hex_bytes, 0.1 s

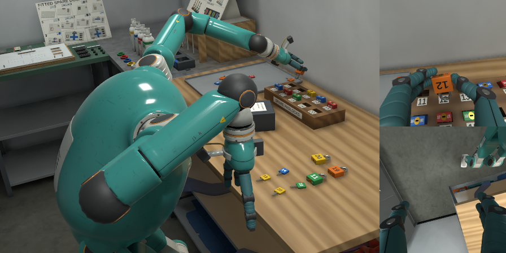R 60 564 782, 0 100 0, -15 0 99, 126, tips 0 -75 146, 12 74 147, -12 74 147. L 397 659 1791, 78 54 32, 29 14 -95, 28, tips 0 23 145, 12 -18 145, -12 -26 147. Base. Camera 818, -3 45 89, 100 8 0

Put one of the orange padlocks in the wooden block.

8008008008008008000008008008008008008008008008007B07F584B7FE80D836E3F800800800800800800800800800800800800
